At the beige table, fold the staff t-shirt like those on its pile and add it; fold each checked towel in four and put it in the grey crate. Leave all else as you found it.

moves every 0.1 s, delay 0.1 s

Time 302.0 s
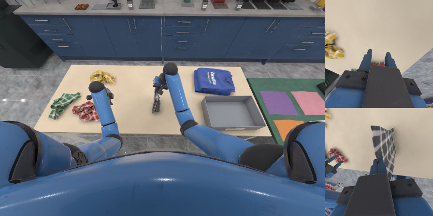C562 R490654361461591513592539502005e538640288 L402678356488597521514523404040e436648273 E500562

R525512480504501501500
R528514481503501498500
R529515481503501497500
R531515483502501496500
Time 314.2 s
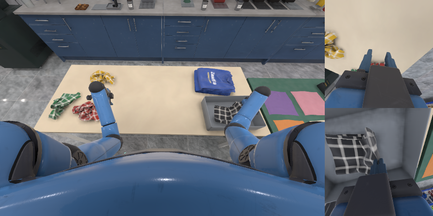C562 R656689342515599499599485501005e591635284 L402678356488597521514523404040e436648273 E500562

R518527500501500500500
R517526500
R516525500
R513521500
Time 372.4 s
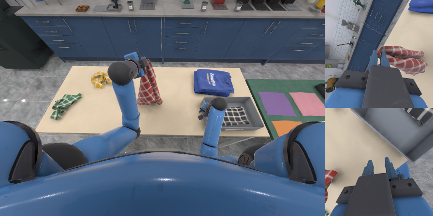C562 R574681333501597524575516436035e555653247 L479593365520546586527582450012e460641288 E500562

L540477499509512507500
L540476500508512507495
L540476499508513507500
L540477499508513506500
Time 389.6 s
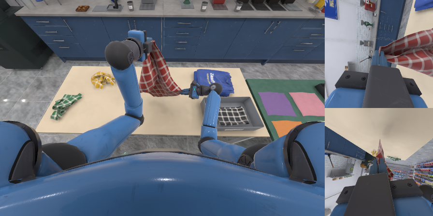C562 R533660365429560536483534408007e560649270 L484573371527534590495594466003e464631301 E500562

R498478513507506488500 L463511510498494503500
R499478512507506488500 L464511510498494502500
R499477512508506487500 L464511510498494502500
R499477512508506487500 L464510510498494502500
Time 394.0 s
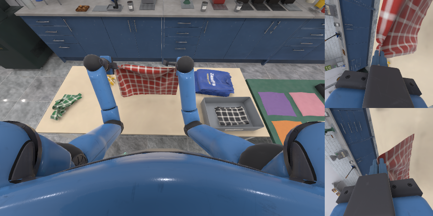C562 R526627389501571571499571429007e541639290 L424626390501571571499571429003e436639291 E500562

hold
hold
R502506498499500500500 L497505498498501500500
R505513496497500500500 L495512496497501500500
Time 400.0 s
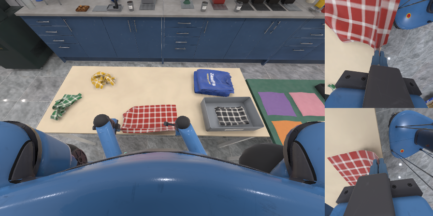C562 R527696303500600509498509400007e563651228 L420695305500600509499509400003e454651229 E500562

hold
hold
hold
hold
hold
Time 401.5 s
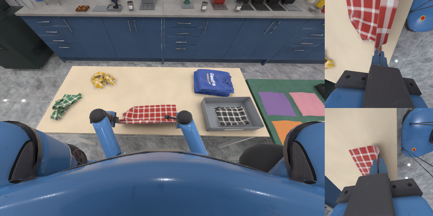C562 R528683318501596527498527404007e559652233 L420682320500596527499527404003e451652235 E500562

R502470534513500500500 L500469534512500499500
R501471533511500500500 L500468533511500500500
R500472533509500500500 L500467533510500500500
R501472533508500500500 L500468533510500500500
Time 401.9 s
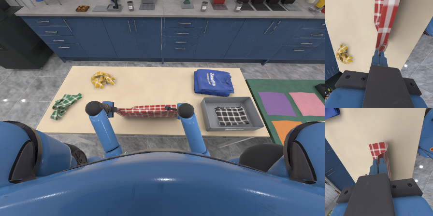C562 R529669333501590544498544410007e556653241 L419668335501590544499544410003e447653244 E500562

R501472533508500500500 L501468533509500500500
R500472532508500499500 L501467532509500500500
R500472532508500499500 L500467532509500500500
R501472532509500500500 L500468532510500499500
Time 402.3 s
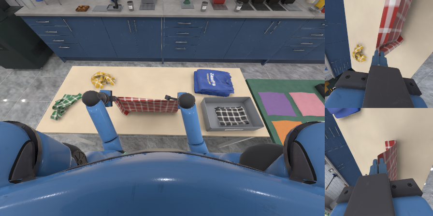C562 R529657348501584554499554416007e551652253 L420654350501583556499556417003e442652256 E500562

R501473532508500500500 L501468532509500499500
R501477534505500500500 L501471534506500500500
R501481536 L501476536504500500500
R500484538 L501479538502500500500
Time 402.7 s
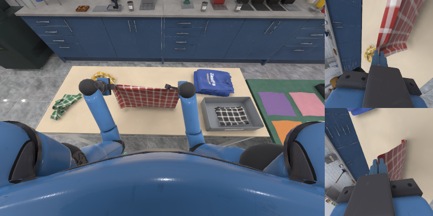C562 R529645363501578563499563422007e547650267 L420640365501576566499566424003e438649270 E500562

R500485539 L500480539
R501485539500500500500 L500480539
R501485538499500500500 L501480538
R501485537 L501480537
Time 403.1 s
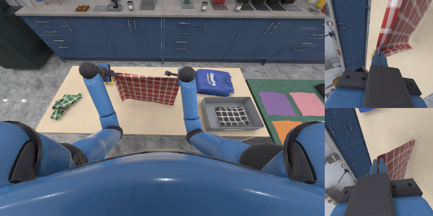C563 R529639380501578563499563422007e544643283 L420631382501575566499566425003e435642286 E500562

R500485536 L501480536
R500488530500500500500 L501484530
R501492521 L500488521
R500496510 L500493510
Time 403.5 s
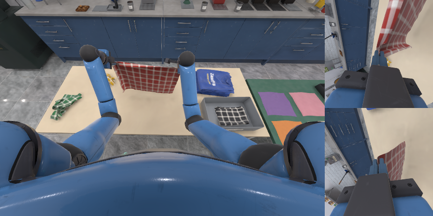C563 R529633396502579562499562421007e542635297 L421623398501575566499566425003e433632300 E500562

hold
R500498498
hold
hold
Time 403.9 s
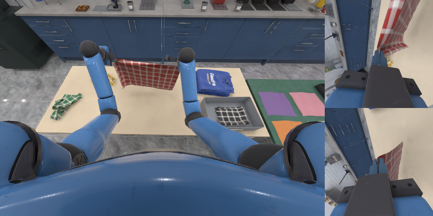C562 R529632399502578562499562422007e542633300 L421621401501575567499567425003e433630303 E500562

hold
L500500501
hold
L500500500
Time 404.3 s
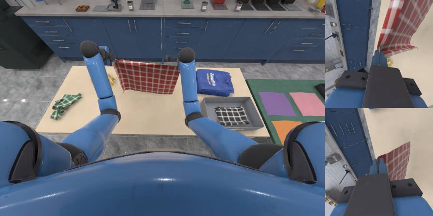C562 R530632399502579562499562421007e542633299 L421621401501574567499567426003e433630303 E500562

hold
hold
hold
hold
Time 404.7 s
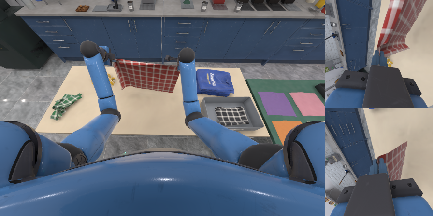C562 R530632399502578562499562422007e542633300 L421622401501574567499567426003e433630303 E500562

hold
hold
hold
hold
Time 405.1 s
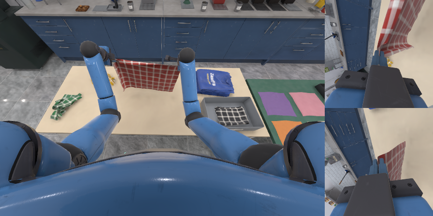C562 R530632399502579562499562422007e542633299 L421622401501574567499567426003e433630303 E500562

hold
hold
hold
hold
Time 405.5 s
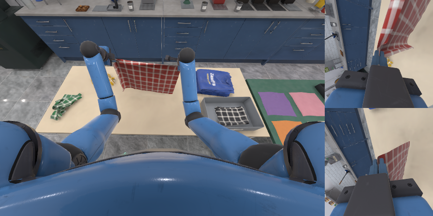C562 R530632399502578562499562422007e542633300 L421622401501574567499567426003e433630303 E500562

hold
hold
hold
hold
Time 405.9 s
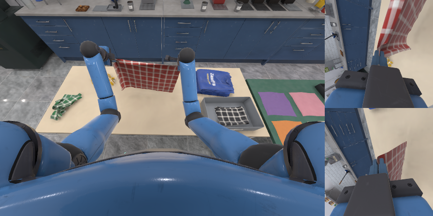C562 R530632399502579562499562422007e542633300 L421622401501574567499567426003e433630303 E500562

hold
hold
hold
hold
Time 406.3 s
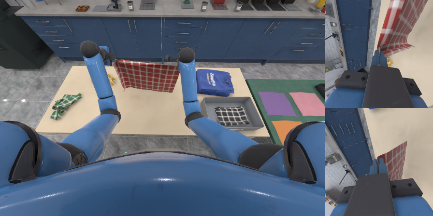C562 R530632399502579562499562421007e542633299 L421622401501574567499567426003e433630303 E500562

hold
hold
hold
hold
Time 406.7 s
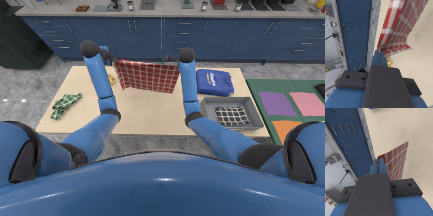C562 R530632399502579562499562422007e542633300 L421622401501574567499567426003e433630303 E500562

hold
hold
hold
hold
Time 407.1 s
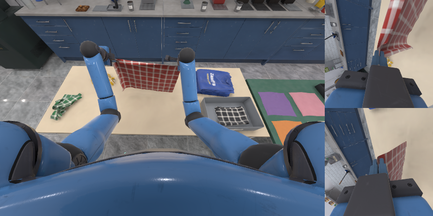C562 R530632399502578562499562422007e542633300 L421622401501574567499567426003e433630303 E500562

hold
hold
hold
hold
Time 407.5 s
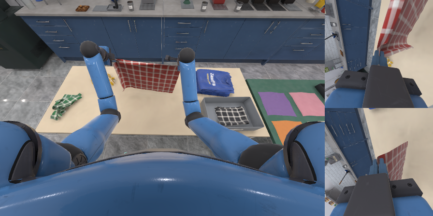C562 R530632399502578562499562422007e542633300 L421622401501574567499567426003e433630303 E500562

hold
hold
hold
hold
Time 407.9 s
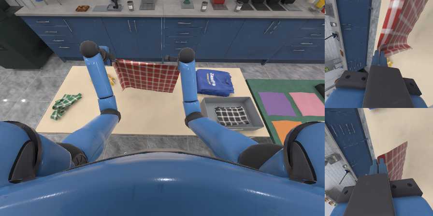C562 R530632399502579562499562422007e542633300 L421622401501574567499567426003e433630303 E500562

hold
hold
hold
hold
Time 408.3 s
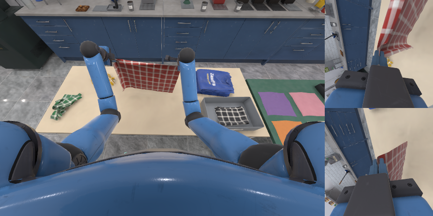C562 R530632399502578562499562422007e542633300 L421622401501574567499567426003e433630303 E500562

hold
hold
hold
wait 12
R500500500499500500500 L500499499500503500500
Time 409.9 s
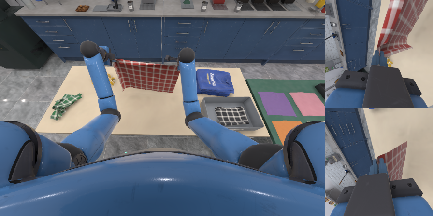C562 R530632399502578562499562422007e542633300 L421622401501574567499567426003e433630303 E500562

L500500500499507500500
R500500499499500500500 L500500500499511501500
R500501499498500500500 L500500500499514501500
R500501500498500500500 L499501500498516500500
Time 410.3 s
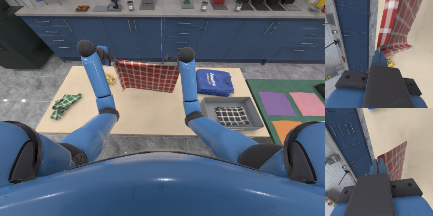C562 R529632399501580561499561420007e542633300 L421622401509575565489566426003e431629303 E500562

R500501500498500500500 L500501500498516500500
R500500500498500500500 L500500500499516501500
R500500500 L500501499499516501500
R500501499498500500500 L500500499498515500500
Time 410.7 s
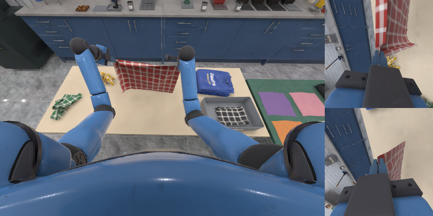C562 R529632399502581558499558419007e542632301 L421622401524577559470564429003e427626306 E500562

L501500499498515500500
R500500500499500501500 L500500499499512501500
R500501500499500501500 L499500499499508501500
R500500499499500500500 L500499499500505500500
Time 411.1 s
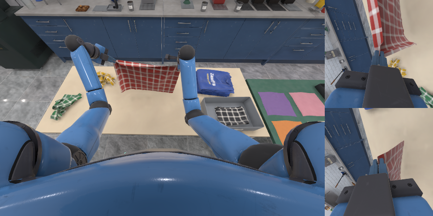C562 R529633399501583556498556417007e542631302 L421623401535579551456562435003e423622308 E500562

hold
L500500499500500500500
hold
hold
hold
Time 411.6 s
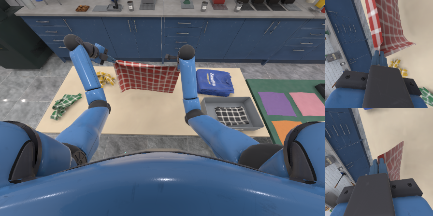C562 R529633399501583556499556417007e542631302 L421623401536579550454562436003e422621309 E500562

hold
hold
hold
hold
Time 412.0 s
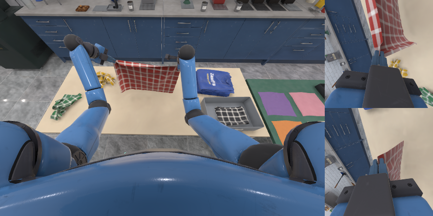C562 R529633399501583556499556417007e542631302 L421623401536579550454562436003e422621309 E500562

hold
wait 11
R500506492 L501502492500498500500
R499514482 L501505482501496499500
R499523472 L500509472502495498500
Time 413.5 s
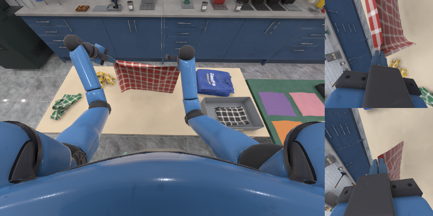C563 R529634397501583556499556417007e542632301 L421623399536579550455562436003e423622308 E500562

R499527464 L500512464503494498500
R499525459 L500516459502494499500
R499522457499500500500 L500520457499494500500
R499521457498500500500 L499523457498494501500
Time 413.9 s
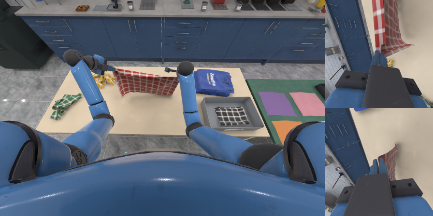C562 R529645383501583556499556417007e544642286 L421629385532576556462565434003e426635294 E500562

R500521458498500500500 L499525458498495501500
R500523460497500500500 L500528460496494502500
R500524462495500500500 L499532461494492502500
R500525463494500500500 L499534462493491502500
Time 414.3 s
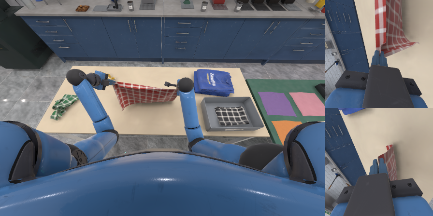C562 R528655364501584554499554416007e547649268 L421640366525579556467562428003e431645277 E500562

R500525463494500500500 L499535463492491503500
R500526463493500500500 L499535464491491503500
R500527464492500500500 L499536464490491503500
R499527465490500500500 L499537465489492502500
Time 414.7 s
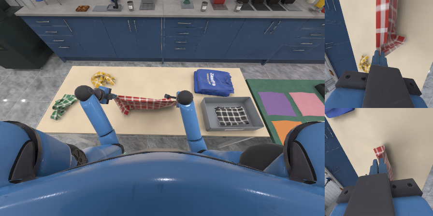C562 R529666347501589546499546411007e551652254 L420656349515586549476552418003e439651261 E500562

R499527465489500501500 L499537465488492502500
R500528464489500501500 L499537464488492503500
R500527464490500500500 L499537464488493503500
R500526463490500500500 L499535463488493502500
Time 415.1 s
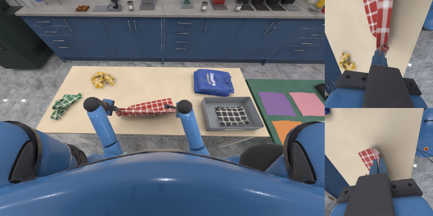C562 R528679331500595532498532405007e555653243 L420672333506593535486536408003e445653247 E500562

R500524461490500500500 L500532461488493501500
R499523459490500500500 L500531459489494501500
R499522460491500500500 L499529460489495501500
R500518467492500500500 L499523467491496501500
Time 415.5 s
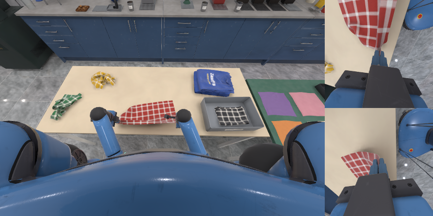C562 R528690314501598517499517402007e559652233 L419687316501598519495519402003e451652235 E500562

R500512477494500501500 L500516477494498500500
R500506488 L500509488497499500500
hold
hold
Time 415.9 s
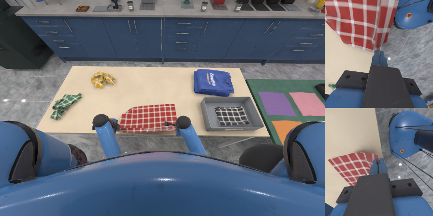C562 R528696303500600509498509400007e563651228 L419695305500600509498509400003e454651230 E500562

hold
hold
hold
hold
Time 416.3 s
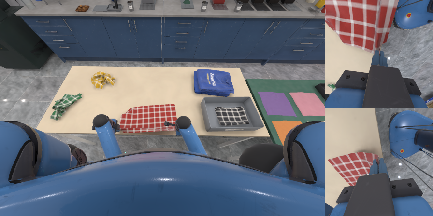C562 R528696303500600509498509400007e563651227 L419695305500600509499509400003e454651229 E500562

hold
hold
R500494507502500500500 L500493507502500500500
R500486516505500500500 L500486516505500500500
R501478524509500499500 L500479524509500500500
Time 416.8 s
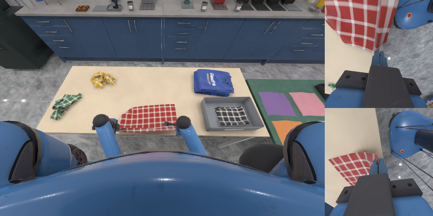C562 R528695304500599510498510401007e562651228 L419694306500599510499510401003e454651230 E500562

R501473531512500499500 L500473531512500500500
R501471533513500500500 L500471534512500500500
R502471533513500500500 L499471534512500500500
R502470533512500499500 L499470533513500499500
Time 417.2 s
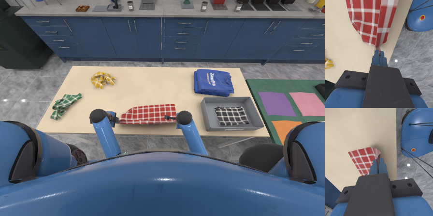C562 R528683317500596526498526404007e560652233 L419683319500597526498526403003e451652235 E500562

R501469533512500500500 L500470532513500499500
R501470532512500500500 L500471532511500500500
R501470532511500500500 L500472531509500500500
R501469532510500499500 L500472531509500500500
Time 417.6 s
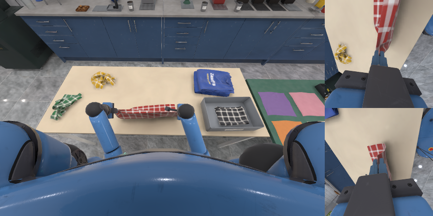C562 R529670332501590543499543410007e556653240 L419670334501590543499543410003e447653243 E500562

R500469531509500499500 L501472531509500500500
R500469531509500500500 L501472531509500500500
R501468531510500500500 L500472531509500500500
R501468530510500500500 L500472531509500500500
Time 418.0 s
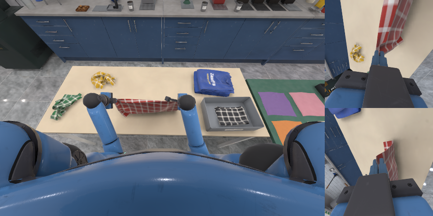C562 R529656346501583556499556417006e552653251 L419657348501584555499555416003e443652253 E500562

R501469530509500500500 L500472531509500500500
R501472532507500500500 L501475532506500500500
R501475535 L501479534503500500500
R501478536502500500500 L500482536
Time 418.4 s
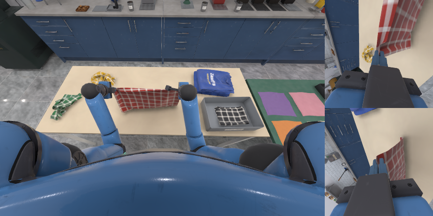C562 R529643360501575566499566425006e548651264 L420645362501577564499564423003e439650266 E500562

R500480536 L500482537
R501480536 L500482536
R501478535 L501482535
R501478535501500500500 L501482535
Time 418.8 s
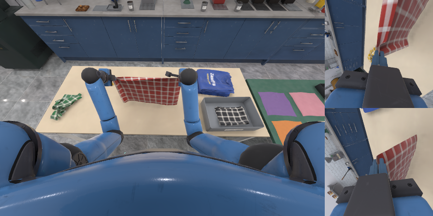C563 R530633376501574567499567426006e544645281 L420637378501576565499565424003e436644281 E500562

R501479534 L500482534
R500483527 L500485527
R500488519501500500500 L500490519
R501493509 L500495510
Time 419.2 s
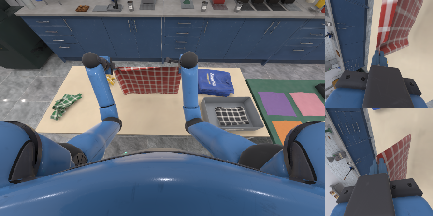C563 R530625391501574568499568426006e542636295 L420630393501576565499565424003e434636295 E500562

R501497502 L500497502
hold
hold
R500500499
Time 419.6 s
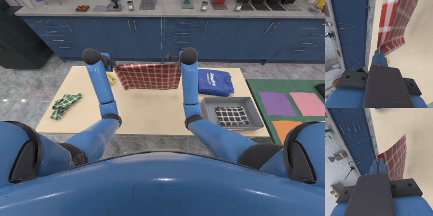C562 R530623394501573568499568427006e542635297 L420629396501576565499565424003e434635297 E500562

hold
hold
hold
hold
